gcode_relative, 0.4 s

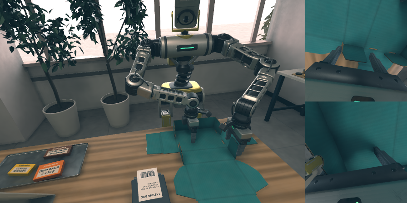R 360 -26 15, -1 0 -100, 100 3 -1, 103. L 496 137 50, -6 0 -100, -100 -4 6, 84. Base. Camera 1007 -224 584, -88 1 -48, 4 100 -6

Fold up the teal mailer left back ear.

T1 G91 G1 X0.0 Y0.0 Z0.0 A0.0 B0.0 C0.0 S103.0
T2 G91 G1 X0.8 Y-0.3 Z-1.4
